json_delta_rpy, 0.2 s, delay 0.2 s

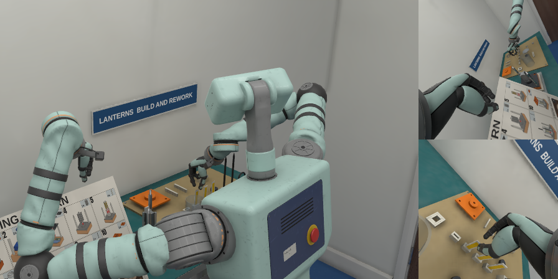R 487 -302 91, 0 0 -100, 100 -6 0, 6, tips 13 26 104, 13 53 105, 6 37 63. L 426 199 324, 10 -14 -99, -58 80 -17, 9, tips 13 -29 105, 18 -50 105, 4 -50 106. Base. Camera -573 1013 957, 57 -73 -39, -78 -63 5

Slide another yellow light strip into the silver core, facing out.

{"right": {"position": {"x": 0.0, "y": 0.2, "z": -6.1}, "grip": 0.08}, "left": {"grip": 0.10}}
